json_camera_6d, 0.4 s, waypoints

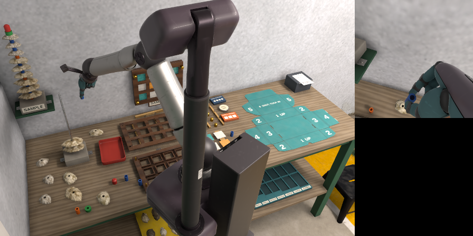R -431 -110 1438, -31 77 56, -21 -63 75, 3, tips 15 34 124, 16 58 125, 7 45 62, -10 43 56, -22 42 50. Base. Camera 1152, 1 -77 -64
{"arm": {"position": [-0.431, -0.110, 1.438], "rotation": [-0.929, -0.113, -0.352, -0.206, -0.631, 0.748], "gripper": 0.003, "thumb": [0.015, 0.034, 0.124], "index": [0.016, 0.058, 0.125], "middle": [0.007, 0.045, 0.062], "ring": [-0.010, 0.043, 0.056], "little": [-0.022, 0.042, 0.050]}, "base": [0.000, 0.000, 0.000]}

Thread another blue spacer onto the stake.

{"arm": {"position": [-0.473, -0.135, 1.333], "rotation": [-0.895, -0.039, -0.445, -0.333, -0.607, 0.722], "gripper": 0.000, "thumb": [0.017, 0.048, 0.119], "index": [0.018, 0.045, 0.120], "middle": [0.007, 0.045, 0.063], "ring": [-0.010, 0.043, 0.056], "little": [-0.022, 0.042, 0.050]}, "base": [0.000, 0.000, 0.000]}
